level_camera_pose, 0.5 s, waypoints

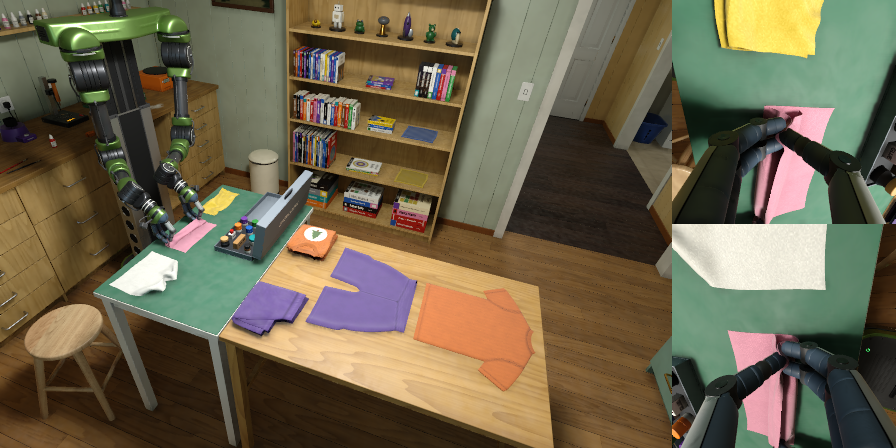R -637 1066 1314, 28 96 -10, -91 29 29, 0, tips 0 -6 142, 12 6 144, -12 5 144. L -561 1064 1472, 28 95 -10, 90 -30 -32, 0, tips 0 4 141, 12 -7 144, -12 -7 144. Base. Camera 1895, 3 58 81, 100 -6 0
R341767579528596490409529529000t500500500i500500500m500500500 L360766618528595490590470468000t500500500i500500500m500500500 B500500500

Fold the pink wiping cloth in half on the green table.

R340767579t500517490i500485493m500487494 L359767618t500486492i500512494m500515493
